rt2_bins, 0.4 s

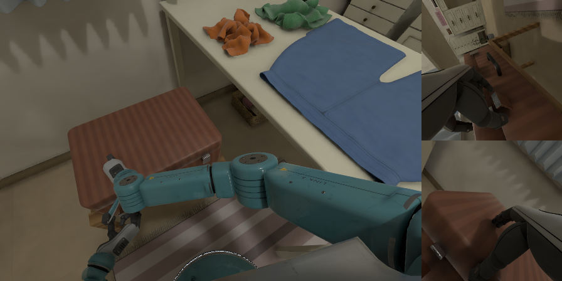R 521 222 557, 24 15 -96, 83 48 28, 96, tips 15 -13 121, 22 106 124, 4 107 125. L 414 242 492, 87 26 -42, -29 96 -1, 37, tips 15 -11 124, 15 -82 125, 6 -43 74. Base. Head -14 58. Camera 241 -17 1125, 51 -13 -85, -24 -97 0

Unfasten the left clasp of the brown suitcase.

0 128 128 128 128 128 128 17 128 128 128 128 128 128 128 128 128 105 112 142 128 129 128 179 128 125 128 128 131 128 128 128 128 128 128 128 128 128
